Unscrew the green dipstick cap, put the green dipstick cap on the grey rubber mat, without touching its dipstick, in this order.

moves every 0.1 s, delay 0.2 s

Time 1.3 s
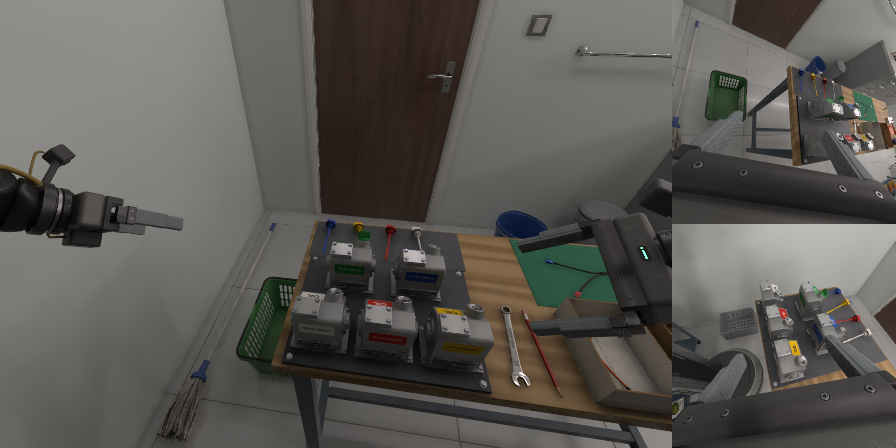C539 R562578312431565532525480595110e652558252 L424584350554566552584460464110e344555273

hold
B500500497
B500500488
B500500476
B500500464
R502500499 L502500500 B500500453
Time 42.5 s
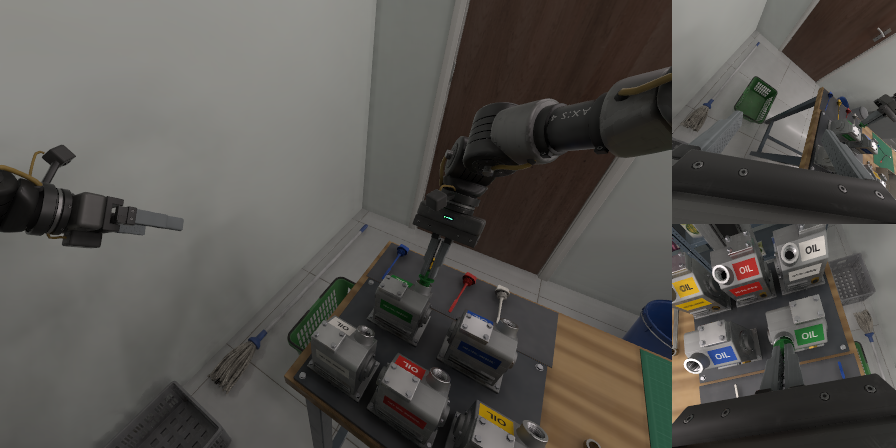C539 R543608341471586459416497553004e580516306 L424584350554566552584460464110e344555273

hold
hold
R501497500500500500533
hold
hold
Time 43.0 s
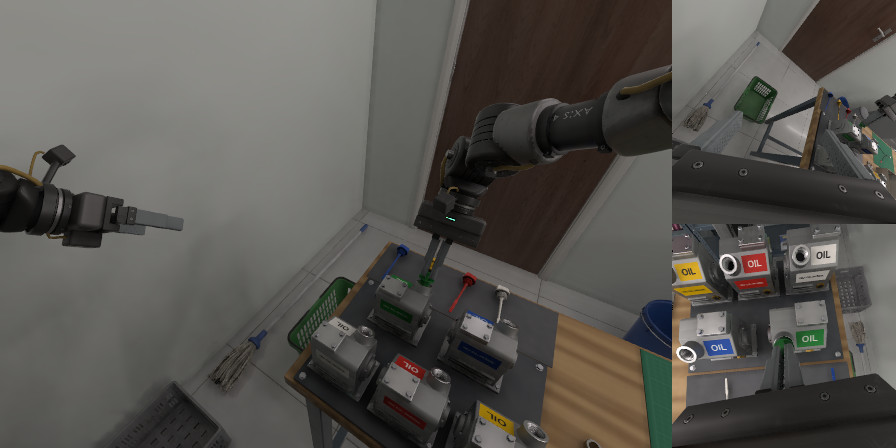C539 R543608341471587459413494548004e580516305 L424584350554566552584460464110e344555273

hold
hold
hold
R500500500496511495500
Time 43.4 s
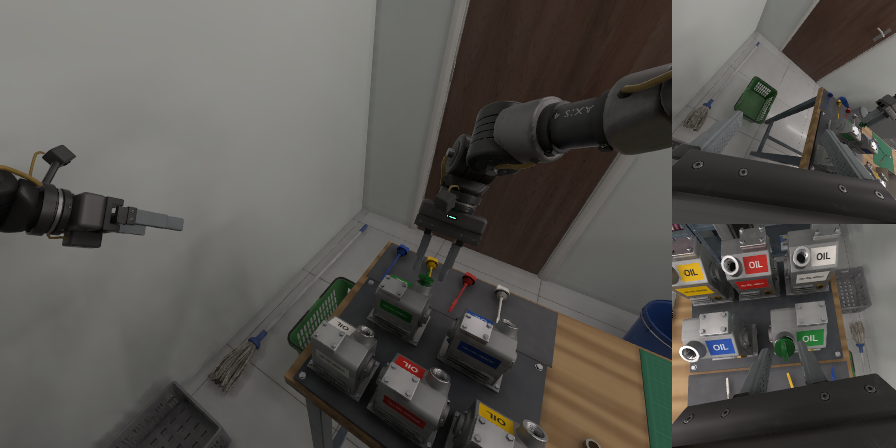C539 R543607341471587459413493548037e580515306 L424584350554566552584460464110e344555273

R500500500490530485500
R501500500485546478500
R500500500483552475500
R500500500482553475500e504515505
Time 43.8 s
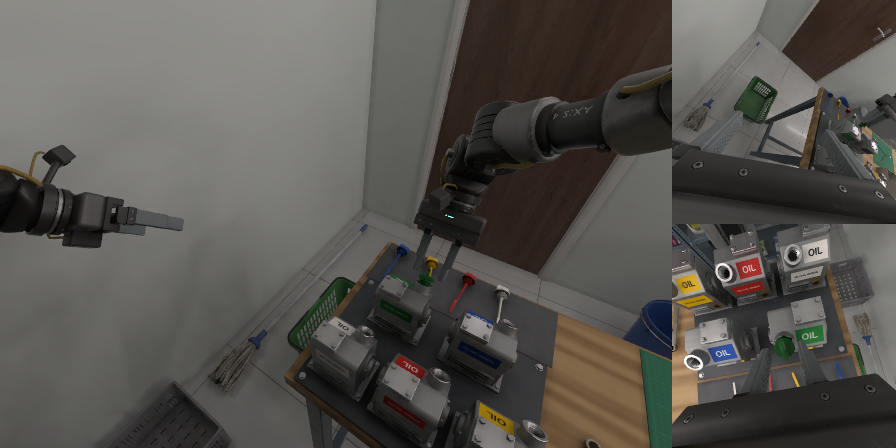C539 R543607341471586459422504562037e580516306 L424584350554566552584460464110e344555273

R500500500482553474500
R500501499483553474500
R500500499483553474500
R500500499483552475500
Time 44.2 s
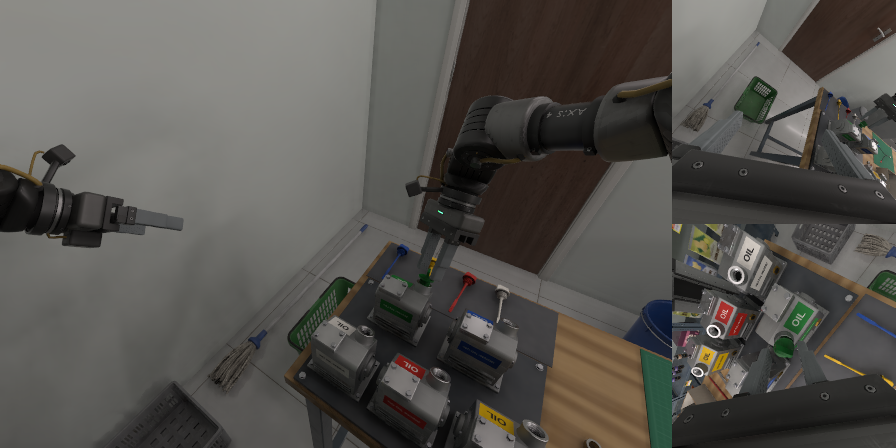C539 R543607342471586459488540591037e582521307 L424584350554566552584460464110e344555273

R500500500482553474500
R500500500482553474500
R500500500482553474500e499505502
R500500499483552475500e501500500
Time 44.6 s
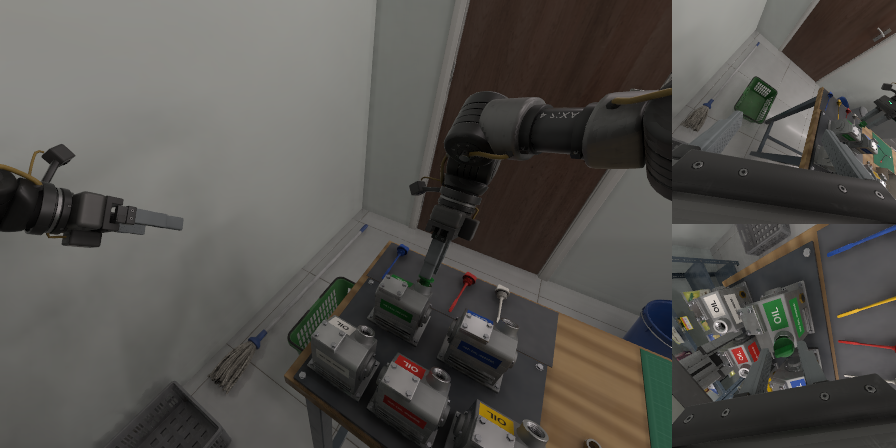C539 R543607341471586459562550560037e582526309 L424583350554566552584460464110e344555273

R500500499483553474500e501498499
R500500499483553474500e500500500
R500500500483553474500e500500500
R500500500483553475500e501500500
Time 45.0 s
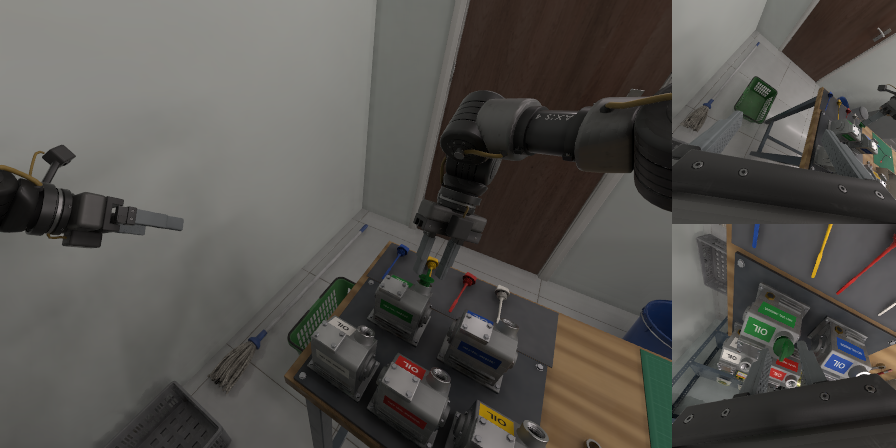C539 R543608341471586459596527490037e582528310 L424584350554566552584460464110e344555273

R500501500482553474500e499500500
R500500500482553474500e499500500
R500500499483553474500e500500500
R500500499483553474500e501501500
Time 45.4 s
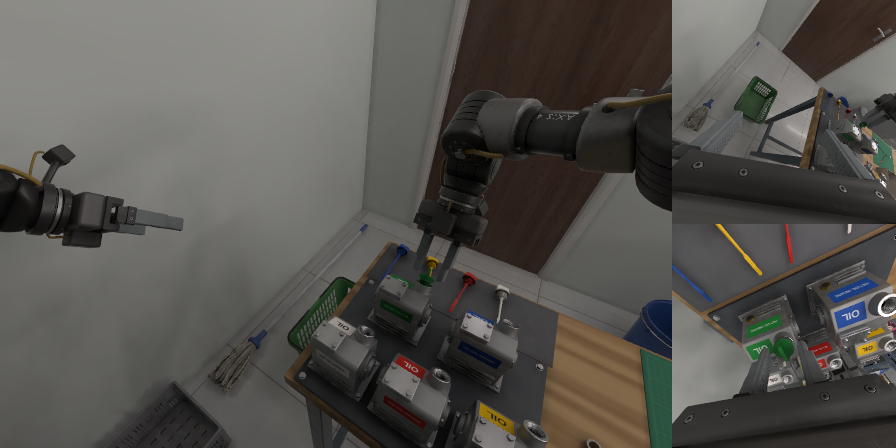C539 R543608341471586459566487426037e582528310 L424584350554566552584460464110e344555273

R501500500483553474500e500500500
R500500500482554475500e500500500
R500500500483554475500e501500500
R500500499482554474500e500500500
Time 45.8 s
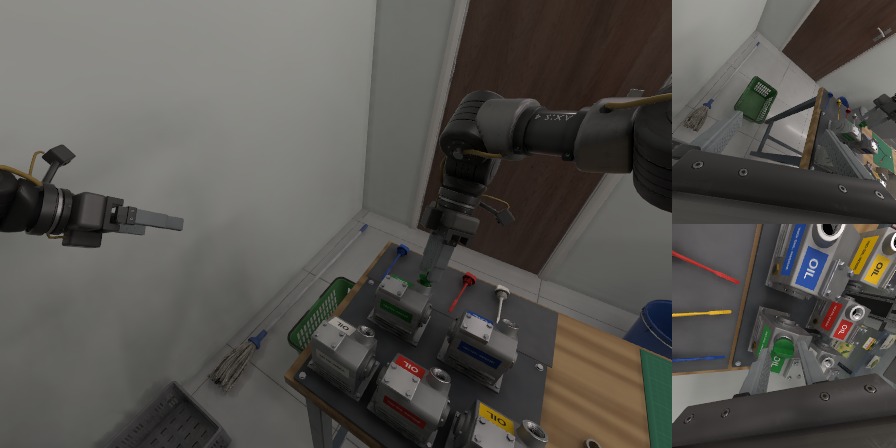C539 R543608341472587459492455411037e582528310 L424584350554566552584460464110e344555273

R500500499483553474500e500499500
R500500500483553475500e500500500
R500500500483553475500e501501500
R500500500483553475500e499502501
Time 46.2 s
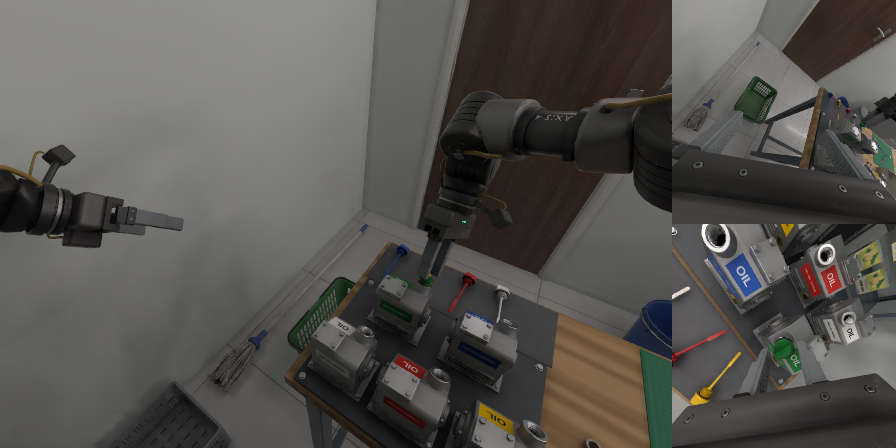C539 R543608341471586459424453456037e582528310 L424584350554566552584460464110e344555273

R500500499482553474500
R500500499486542480500
R500501500492524489500
hold
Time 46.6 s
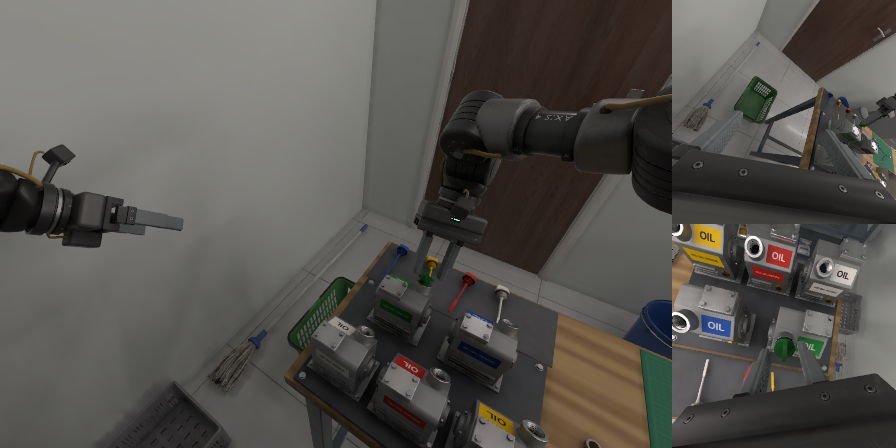C539 R543608341471586459406482529037e582529310 L424584350554566552584460464110e344555273

hold
R500500499500499500463
hold
hold
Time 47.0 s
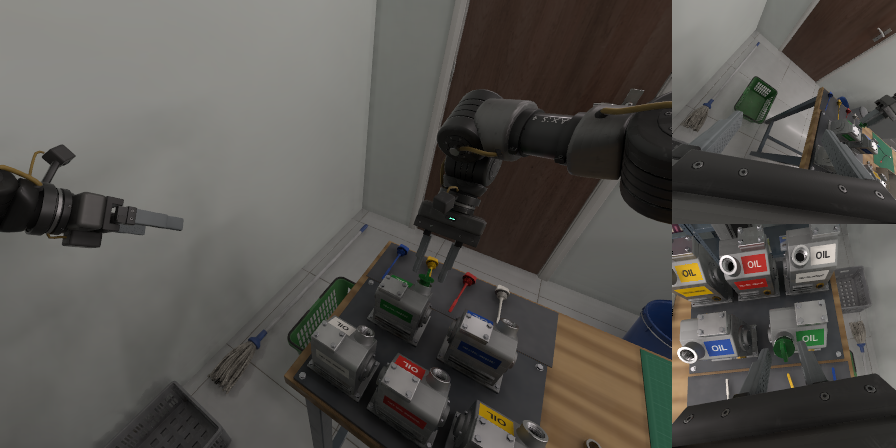C539 R543608341471586459413494549037e582531311 L424584350554566552584460464110e344555273

hold
hold
hold
hold
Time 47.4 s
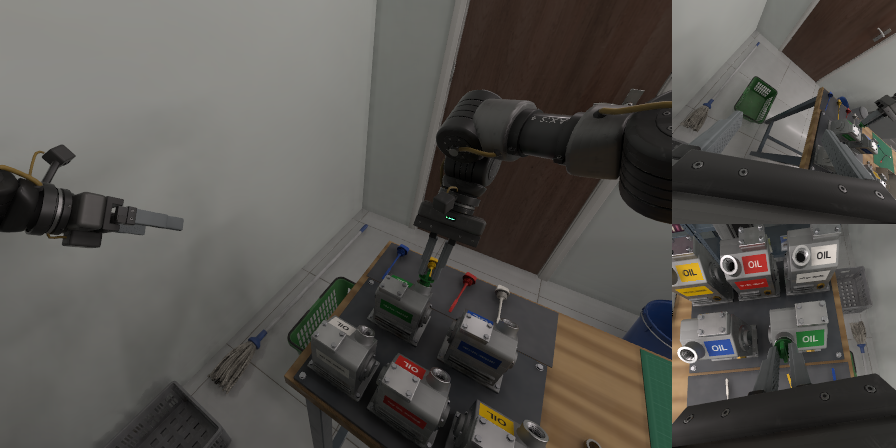C539 R543608341471586458413494548007e582531311 L424584350554566552584460464110e344555273

hold
R501499500503490505500
R501499500509473513500e501489497
R501499500514459520500
R501499500516453523500
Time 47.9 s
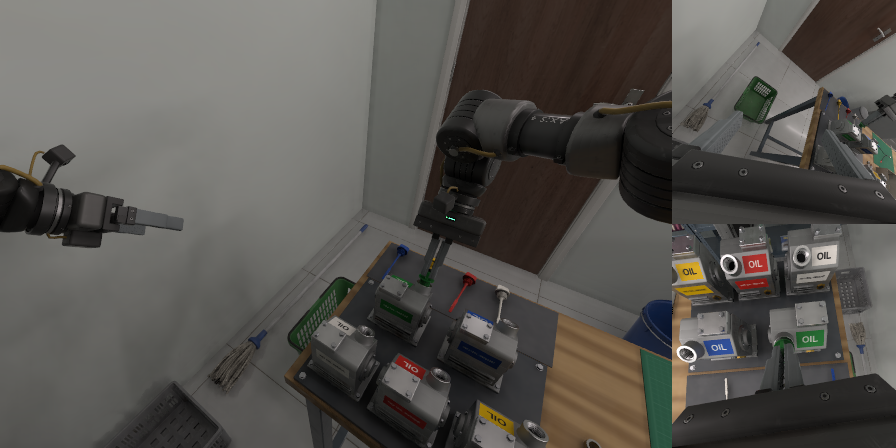C539 R543608341471586458411492545004e582531311 L424584350554566552584460464110e344555273

R501499500516452523500
R501499500516452523500
R501499500516452523500
R501499500516452523500
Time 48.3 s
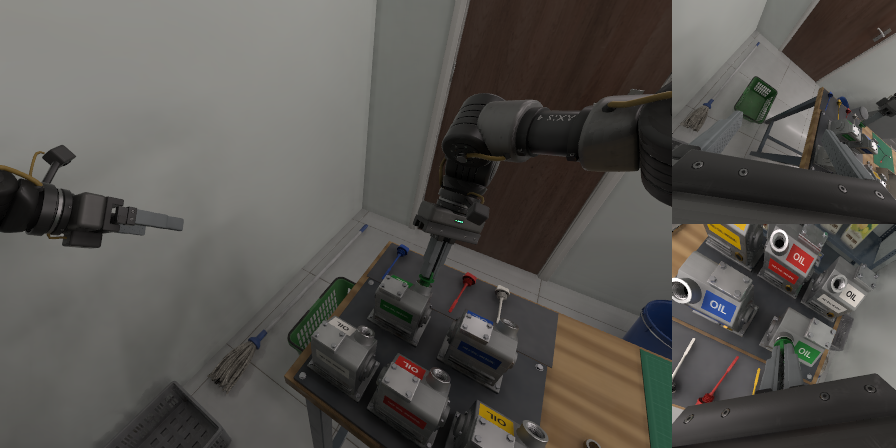C539 R543608341471586459409462485004e582526309 L424584350554566552584460464110e344555273

R501499500516452523500
R501499500516452524500
R501498500516452524500e501495498
R501498501516452524500
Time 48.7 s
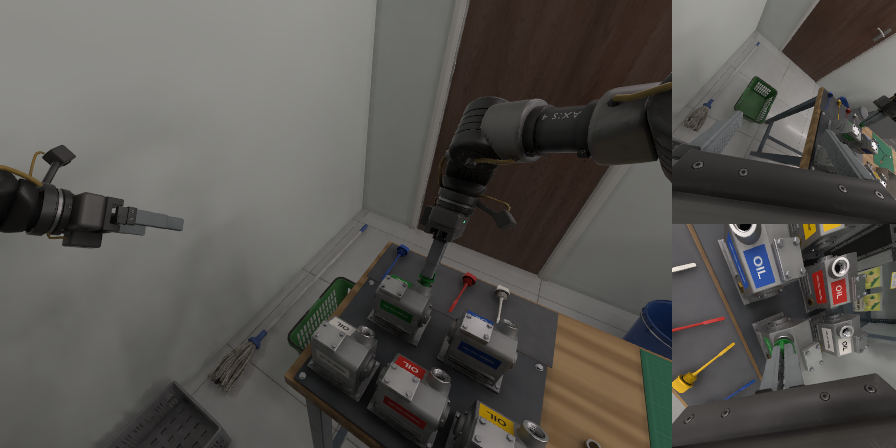C539 R543608341471586458454450427004e582521308 L424584350554566552584460464110e344555273

R501499500516452523500e499500500
R501499500516452523500
R500499500516452523500e500500500
R500498501516453523500e499499500
